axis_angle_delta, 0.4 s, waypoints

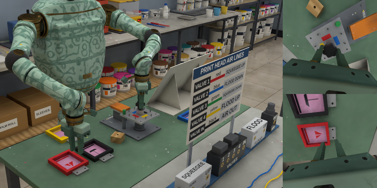R 534 -375 100, 1 0 -100, 99 15 1, 32. L 480 46 144, 0 0 -100, -78 63 0, 40. Base. Camera 1481 -1060 830, -62 68 -39, 73 68 3

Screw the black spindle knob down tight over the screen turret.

right position: 0.0 0.0 0.0
left position: 0.0 0.0 0.1; rotation: 0.00 0.00 -1.00 54.7; gripper: 3.6
base: 0.0 0.0 0.0
